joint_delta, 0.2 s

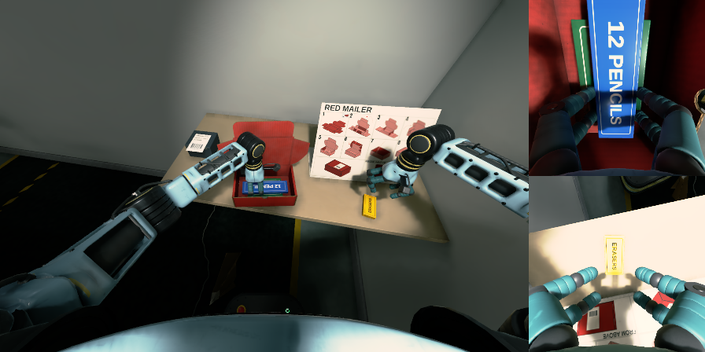R joints 60 73 -68 97 81 -84 -47, 460 -401 111, 0 0 -100, 35 94 0, 43, tips 19 -30 119, 19 29 117, -19 30 117, -19 -29 117. L joints 54 8 -62 64 51 -90 48, 528 29 32, 0 -5 -100, -100 -3 0, 49, tips 19 31 131, 19 -34 131, -19 -34 131, -19 32 131. Torso joints 723. Base. Head 0 52. Camera 129 -2 616, 61 0 -79, 0 -100 0

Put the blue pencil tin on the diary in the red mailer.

R500500500499500500500563t500466513i500533514m500533514r500467515 L498502501501500503500485t500485497i500524494m500519496r500483496 B500500500
